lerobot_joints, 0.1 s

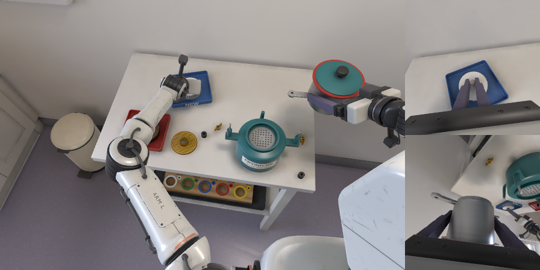R joints 129 33 -126 115 -126 35 -99, 586 -50 232, 73 38 -57, -46 89 1, 114. L joints 94 45 -117 61 -90 30 21, 736 394 48, 67 -3 -74, -4 -100 0, 16. Torso joints 354. Base. Camera 49 233 890, 48 9 -87, 10 -99 -5
{"right_j1.pos": 129.1, "right_j2.pos": 32.9, "right_j3.pos": -126.5, "right_j4.pos": 114.6, "right_j5.pos": -125.8, "right_j6.pos": 35.4, "right_j7.pos": -98.7, "right_grip.pos": 89, "left_j1.pos": 94.2, "left_j2.pos": 44.9, "left_j3.pos": -117.3, "left_j4.pos": 61.4, "left_j5.pos": -89.7, "left_j6.pos": 29.6, "left_j7.pos": 21.1, "left_grip.pos": 13, "t1.pos": 354.4, "forward.pos": 0.0, "left.pos": 0.0, "turn_left.pos": 0.0}

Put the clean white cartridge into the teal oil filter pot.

{"right_j1.pos": 129.2, "right_j2.pos": 33.1, "right_j3.pos": -126.4, "right_j4.pos": 114.9, "right_j5.pos": -126.0, "right_j6.pos": 35.5, "right_j7.pos": -98.5, "right_grip.pos": 82, "left_j1.pos": 95.3, "left_j2.pos": 45.3, "left_j3.pos": -117.7, "left_j4.pos": 63.0, "left_j5.pos": -90.8, "left_j6.pos": 30.1, "left_j7.pos": 22.7, "left_grip.pos": 0, "t1.pos": 354.6, "forward.pos": -0.1, "left.pos": 0.1, "turn_left.pos": 0.0}
